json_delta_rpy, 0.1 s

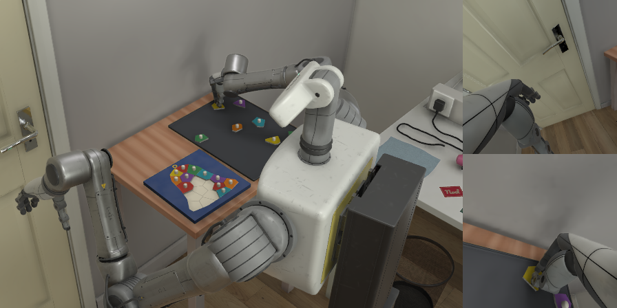R 699 -673 26, 0 0 -100, 82 -57 0, 2, tips 16 35 135, 17 59 136, 6 47 78, -11 44 69. L 635 226 224, 0 0 -100, -100 0 0, 104, tips 9 10 133, 25 -112 135, 6 -113 135, -11 -113 131. Base. Camera -297 971 1341, 38 -68 -63, -86 -51 3

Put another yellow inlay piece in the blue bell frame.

{"right": {"grip": 0.00}}
